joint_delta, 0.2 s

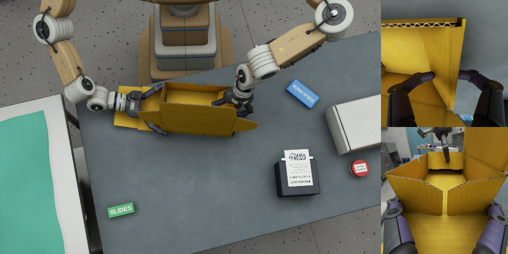R joints 39 29 -57 64 -45 35 108, 413 -63 22, 10 97 -23, 99 -10 -1, 126, tips 0 -86 139, 0 89 137. L joints 91 24 -109 96 -55 -11 65, 446 135 42, 23 -21 -95, 10 98 -19, 37, tips 0 29 129, 0 -25 129. Torso joints 515. Base. Camera 789 0 1280, -24 1 -97, 3 100 0

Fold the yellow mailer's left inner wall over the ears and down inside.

R502499498499500500498500t500502501i500495503 L499499500500500499501499t500499501i500500501 B500500500
